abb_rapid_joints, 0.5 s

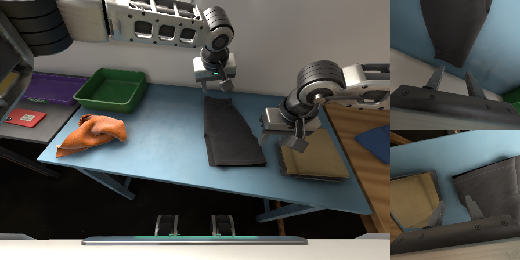R joints 94 61 -108 129 -100 79 -106, 340 -226 854, 4 -4 -100, 8 100 -4, 48. L joints 100 2 -108 77 87 -65 80, 521 -64 903, 31 -10 -94, -3 99 -12, 50. Torso joints 365. Base. Head 0 54. Camera 113 0 1228, 58 0 -81, 0 -100 0
T_ROB_R: MoveAbsJ [94.4,60.7,-107.8,129.2,-100.3,79.2,-106.2], vmax, fine, tool0;
T_ROB_R: g_MoveTo 48.4;
T_ROB_L: MoveAbsJ [100.1,2.4,-107.8,76.6,87.5,-64.7,79.5], vmax, fine, tool0;
T_ROB_L: g_MoveTo 50.4;
Set_torso [365.2];
Set_base [0.0,0.0,0.0];
Set_head [-0.1,54.3];

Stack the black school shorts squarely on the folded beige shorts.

T_ROB_R: MoveAbsJ [95.2,52.7,-106.0,119.8,-95.1,79.3,-92.5], vmax, fine, tool0;
T_ROB_L: MoveAbsJ [105.0,16.4,-106.6,92.6,89.6,-69.3,78.2], vmax, fine, tool0;
